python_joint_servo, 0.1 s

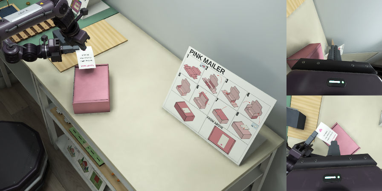R joints 89 15 -96 76 -62 1 91, 577 47 1045, 18 33 -93, 87 -49 -1, 0. L joints -9 8 -42 90 57 5 89, 520 138 958, 97 25 -2, 7 -16 98, 0. Torso joints 846. Base. Camera 953 -1196 2090, -7 69 -73, 100 9 0
right.servo_j([1.559, 0.260, -1.677, 1.321, -1.078, 0.014, 1.584])
right.gripper.move(0.000)
left.servo_j([-0.153, 0.132, -0.726, 1.575, 0.994, 0.091, 1.559])
left.gripper.move(0.000)
torso.move(0.846)
base.move(0.000, 0.000, 0.000)

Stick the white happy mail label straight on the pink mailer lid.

right.servo_j([1.563, 0.243, -1.675, 1.303, -1.080, 0.015, 1.584])
left.servo_j([-0.143, 0.086, -0.729, 1.546, 1.020, 0.105, 1.547])
